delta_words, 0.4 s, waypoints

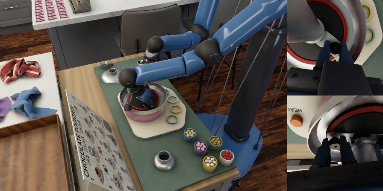R -42 719 918, -36 89 -29, 62 0 -78, 24. L -7 719 803, 31 89 35, 75 0 -66, 24. Base. Camera 835, -2 64 76, 100 3 0

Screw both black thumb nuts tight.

R right 0 open 15 L down 1 near 1 tipaway 0 open 15 B500500500
